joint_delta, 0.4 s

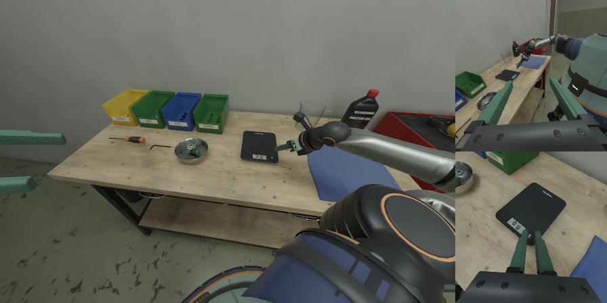R joints 96 121 -103 131 -115 48 27, 348 -486 94, 65 -11 -75, -17 -99 -1, 15. L joints 63 33 -24 96 -52 91 -38, 382 75 351, -30 -91 -28, -95 31 0, 80. Torso joints 379. Camera 106 -49 504, 58 -43 -69, -59 -80 0

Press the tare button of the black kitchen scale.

R515548575536575566454558 L499500500501499500499500 T501
